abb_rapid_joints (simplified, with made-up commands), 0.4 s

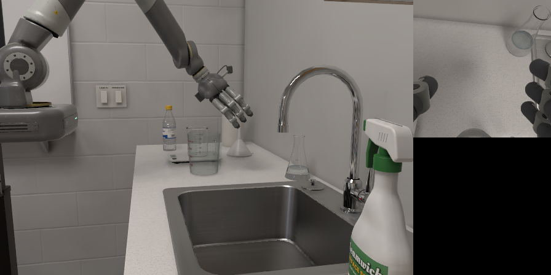R joints -10 27 15 114 100 -25 14, 692 184 1115, 65 -2 -76, 2 -100 4, 109, tips 0 -67 176, 30 65 178, 0 65 178, -30 65 178. Torso joints 885. Camera 369 -994 1229, 18 97 -16, 98 -18 0
MoveAbsJ [-10.2,26.9,14.8,113.5,99.6,-24.6,14.2], v10, fine, tool0;
g_MoveTo 109.4;
Set_thumb [0.0,-67.4,175.9];
Set_index [30.3,64.8,178.3];
Set_middle [0.0,65.3,178.1];
Set_ring [-30.3,64.8,178.3];
Set_torso [884.7];

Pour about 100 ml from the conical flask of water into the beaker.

MoveAbsJ [-11.1,35.3,10.0,102.3,104.7,-32.7,23.0], v300, fine, tool0;
g_MoveTo 109.8;
Set_thumb [0.0,-67.6,175.8];
Set_index [30.3,65.2,178.3];
Set_middle [0.0,65.9,178.3];
Set_ring [-30.3,65.2,178.3];
